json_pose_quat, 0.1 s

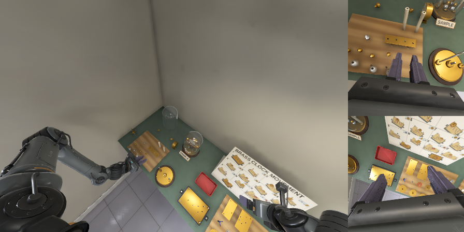R 404 -248 347, 24 9 -97, 35 -94 0, 94. L 306 359 101, 73 -16 -67, -19 -98 3, 22. Base. Camera 221 40 966, 49 32 -81, 55 -84 0
{"right": {"position": [0.404, -0.248, 0.347], "rotation": [0.024, -0.976, -0.174, -0.129], "gripper": 0.094}, "left": {"position": [0.306, 0.359, 0.101], "rotation": [0.054, 0.909, -0.082, 0.404], "gripper": 0.022}, "base": [0.000, 0.000, 0.000]}

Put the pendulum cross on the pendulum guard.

{"right": {"position": [0.404, -0.249, 0.347]}, "left": {"position": [0.324, 0.421, 0.108], "rotation": [0.023, 0.920, -0.020, 0.391]}}
